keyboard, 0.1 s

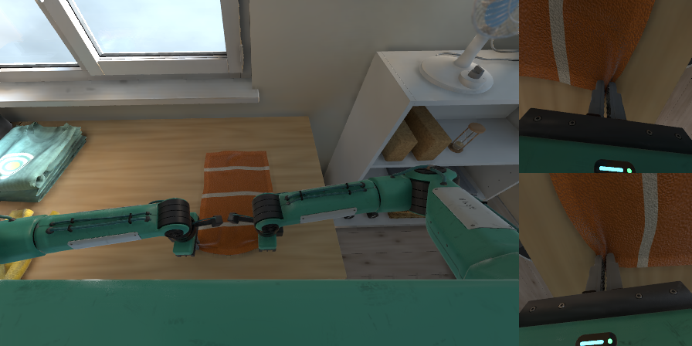R 21 689 230, 0 100 0, -3 0 100, 4. L -200 689 217, 0 100 1, 3 1 -100, 5. Base. Head 0 54. Camera 1455, 0 81 58, 100 0 0

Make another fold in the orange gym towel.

R> r3 w2 k1 x4 L> r4 w1 k1 x5
